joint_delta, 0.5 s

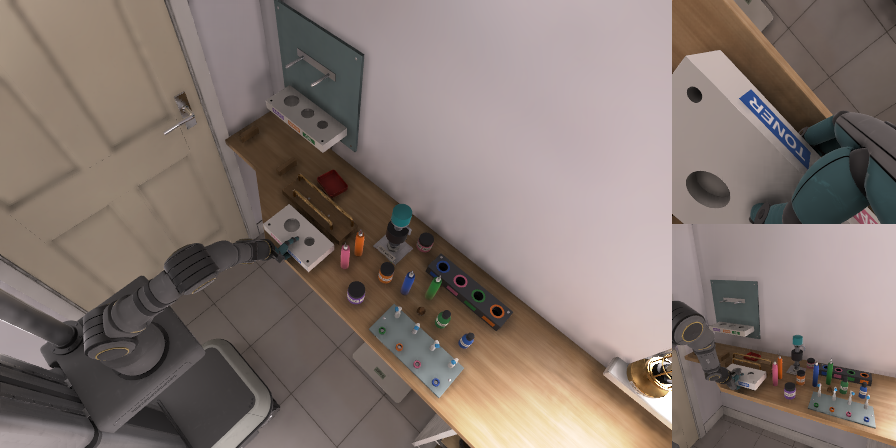R joints 24 52 29 111 33 -25 130, 585 4 49, 98 0 -21, -21 0 -98, 31, tips 13 18 104, 18 61 105, 3 62 105. Torso joints 591. Base. Camera 231 -537 1223, 36 37 -86, 72 -70 1

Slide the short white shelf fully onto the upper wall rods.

R456424506537583474487485t503526492i500481495m500489497 B500500500
